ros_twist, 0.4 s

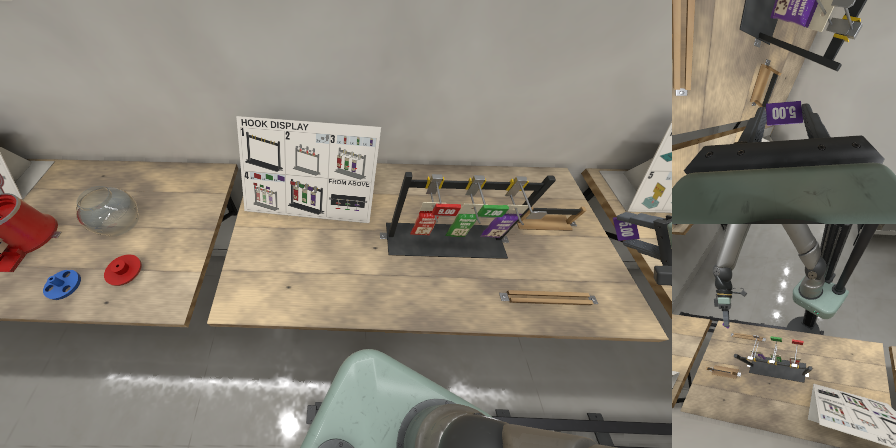R 564 -180 288, 66 38 -65, 28 67 68, 51. Base. Camera -5 185 775, 49 28 -83, 49 -87 0

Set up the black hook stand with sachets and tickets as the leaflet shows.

twist: {linear: {x: -0.048, y: 0.073, z: 0.049}, angular: {x: -0.54, y: -0.34, z: 0.33}}
gripper: {position: 0.040}
cmd_vel: {linear: {x: 0.000, y: 0.000}, angular: {z: 0.000}}
